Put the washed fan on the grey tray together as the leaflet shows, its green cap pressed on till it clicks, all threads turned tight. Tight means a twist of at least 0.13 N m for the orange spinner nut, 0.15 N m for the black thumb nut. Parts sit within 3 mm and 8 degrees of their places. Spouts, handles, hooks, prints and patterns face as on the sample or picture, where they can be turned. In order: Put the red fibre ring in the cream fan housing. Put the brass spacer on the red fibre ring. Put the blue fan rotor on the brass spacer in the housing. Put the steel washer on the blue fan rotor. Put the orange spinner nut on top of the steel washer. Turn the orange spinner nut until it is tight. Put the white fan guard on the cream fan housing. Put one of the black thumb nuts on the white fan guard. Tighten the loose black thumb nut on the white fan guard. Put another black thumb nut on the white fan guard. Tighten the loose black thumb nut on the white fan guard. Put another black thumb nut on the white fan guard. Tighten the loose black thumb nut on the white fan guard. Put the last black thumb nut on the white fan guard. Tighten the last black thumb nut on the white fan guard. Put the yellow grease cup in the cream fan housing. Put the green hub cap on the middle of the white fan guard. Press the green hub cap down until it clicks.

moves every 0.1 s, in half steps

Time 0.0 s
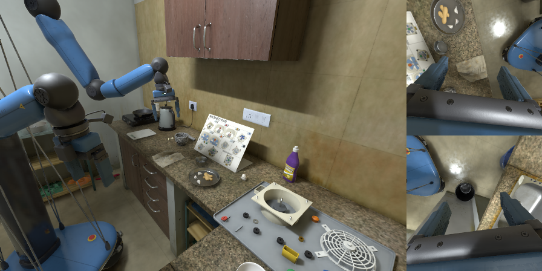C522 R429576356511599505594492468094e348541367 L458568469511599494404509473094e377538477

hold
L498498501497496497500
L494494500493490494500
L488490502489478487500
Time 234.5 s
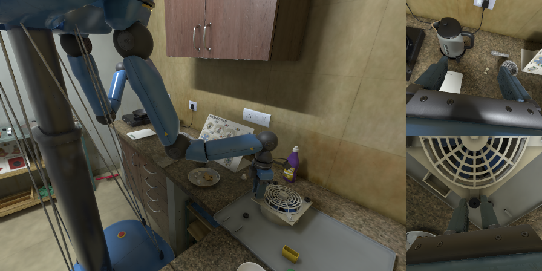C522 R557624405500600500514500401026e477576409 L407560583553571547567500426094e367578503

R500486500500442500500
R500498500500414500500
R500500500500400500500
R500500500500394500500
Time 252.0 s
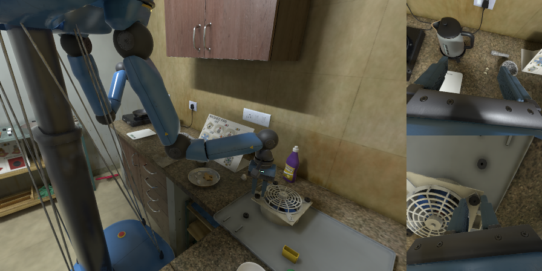C522 R557623405500600500404500528026e478576409 L407560583553571547567500426094e367578503

R498500499500390500500
R498500499500392500500
R500500500500392500500
R500500500500392500500
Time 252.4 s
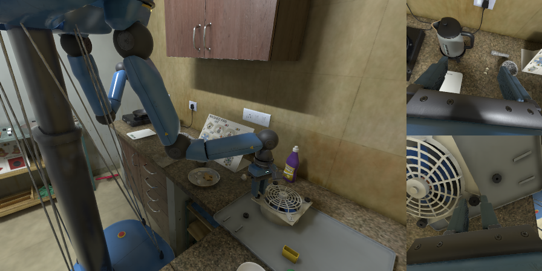C522 R557623405500600500414500449026e478576409 L407560583553571547567500426094e367578503

R500498500498398499500
R500502500498412499500
R500516500500448500500
R500528500500482500500
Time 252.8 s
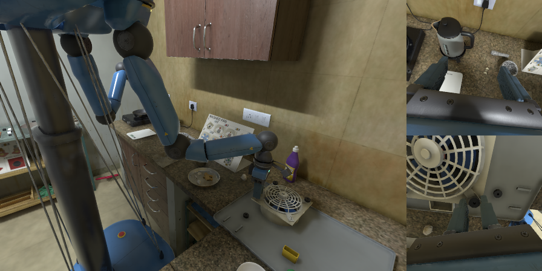C522 R557625405500600500451500413026e477576409 L407560583553571547567500426094e367578503

R500520500
R500508500500500500500
hold
R500498500500500500492
hold
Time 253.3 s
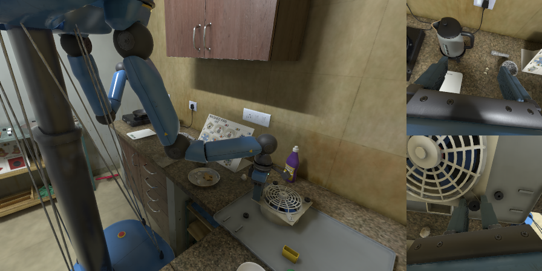C522 R557627405500600500451500413026e477576409 L407560583553571547567500426094e367578503

hold
hold
hold
hold
R500500500500506500500
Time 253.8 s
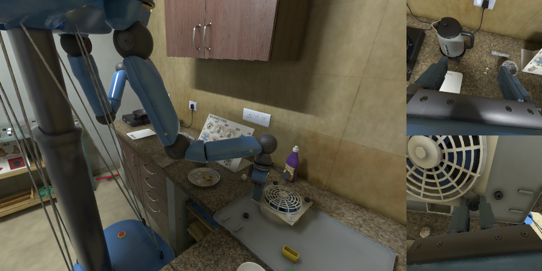C522 R557627405500600500451500413022e477576409 L407560583553571547567500426094e367578503

R500500500500538500500
R500500500500574500500
R500500500500596500500
R500500500501604498500
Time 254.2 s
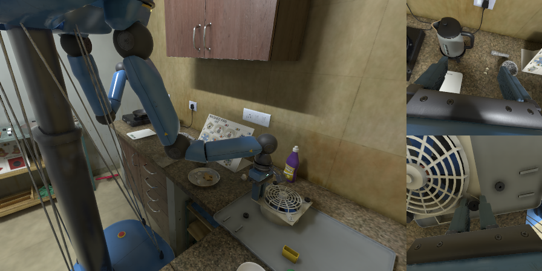C522 R557627405500600500417500445022e477576409 L407560583553571547567500426094e367578503

R500500500501608498500
R500500500500610500500
R500500500500610500500
R500500500500610500500
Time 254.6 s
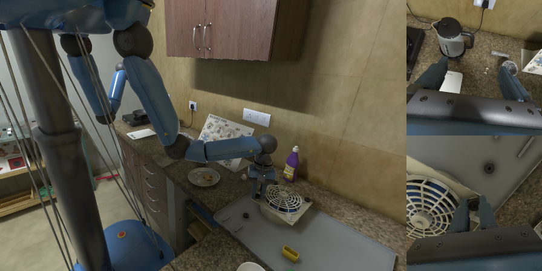C522 R557627405500600500403500524022e477576409 L407560583553571547567500426094e367578503

R500500500500608500500
R500500500500608500500
R500500500500608500500
R500500500500610500500
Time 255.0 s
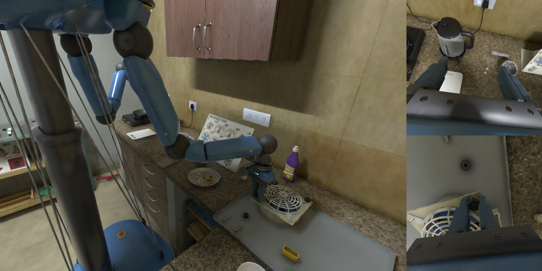C522 R557627405500600500443500582022e477576409 L407560583553571547567500426094e367578503

R500500500500610500500
R500500500500610500500
R500500500498610499500
R500500500498608499500
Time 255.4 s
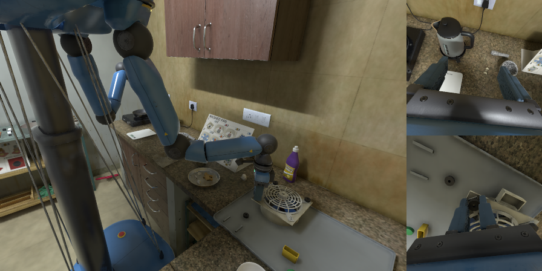C522 R557627405500600500522500598022e477576409 L407560583553571547567500426094e367578503

R500500500500608500500
R500500500501610498500
R500500500501610498500
R500500500500610500500
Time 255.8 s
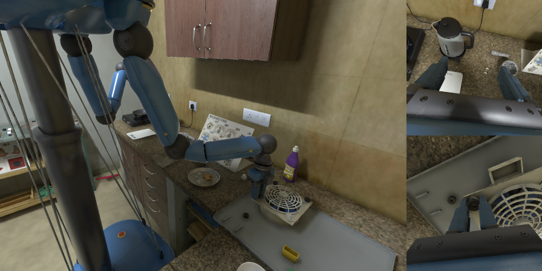C522 R557627405500600500591500540022e477576409 L407560583553571547567500426094e367578503

R500500500500608500500
R500500500500608500500
R500500500500610500500
R500500500500610500500
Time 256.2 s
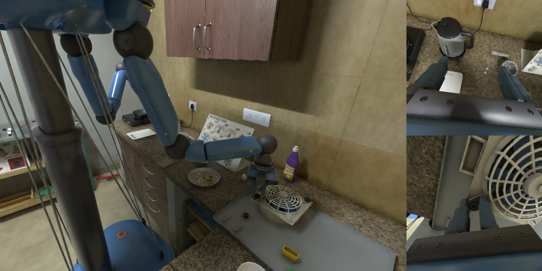C522 R557627405500600500592500460022e477576409 L407560583553571547567500426094e367578503

R500500500500608500500
R500500500500608500500
R500500500500602500500
R500500500500588500500
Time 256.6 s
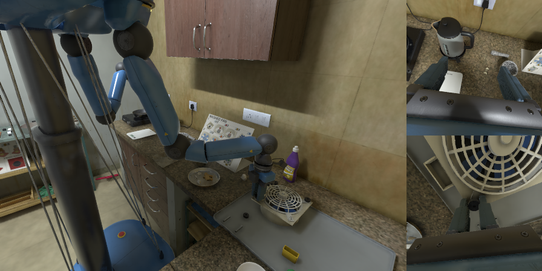C522 R557627405500600500535500406022e477576409 L407560583553571547567500426094e367578503

R500500500498552499500
R500500500498518499500
hold
R500500500500500500500
R500500500500500500510
R500500500500500500504
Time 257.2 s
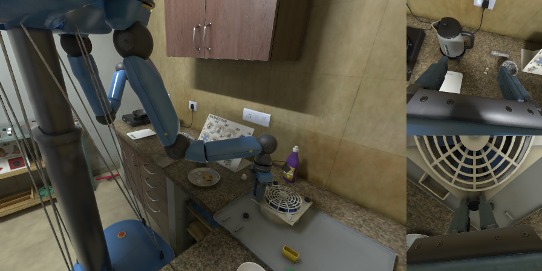C522 R557627405500600500512500401022e477576409 L407560583553571547567500426094e367578503

R500496500
R500482500
R500468500500494500500
R500476500500462500500
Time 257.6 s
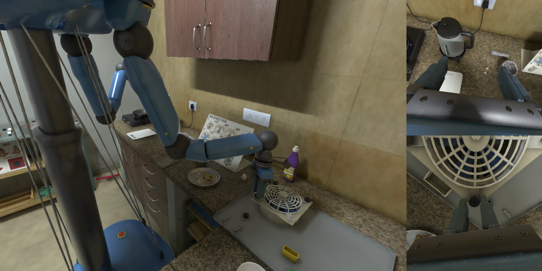C522 R557623405500600500518500402026e477576409 L407560583553571547567500426094e367578503

R498492499500426500500
R500500500500404500500
R500500500500396500500
R500500500500392500500
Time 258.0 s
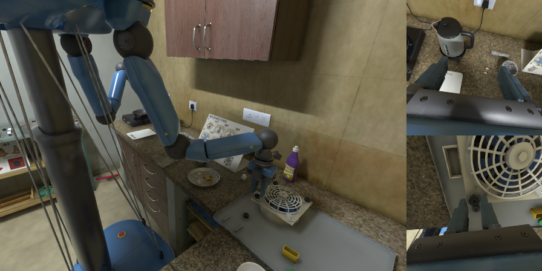C522 R557623405500600500579500438026e477576409 L407560583553571547567500426094e367578503

R498500499500392500500
R500500500500392500500
R500500500499390502500
R500500500499390502500
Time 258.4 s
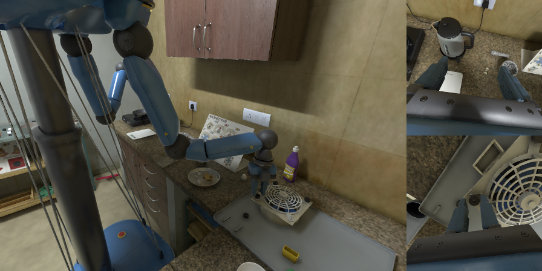C522 R557623405500600500600500506026e477576409 L407560583553571547567500426094e367578503

R500500500500392500500
R500498500500392500500
R500498500500390500500
R500500500500390500500
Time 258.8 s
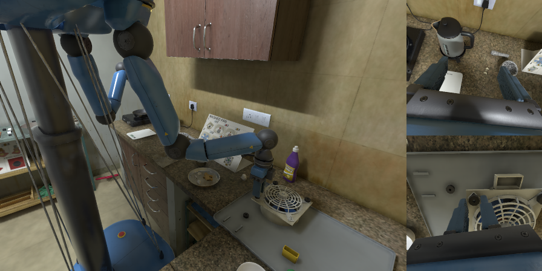C522 R557623405501600500555500584026e477576409 L407560583553571547567500426094e367578503

R500500500500392500500
R498500499499390502500
R500500500499390502500
R500500500500390500500
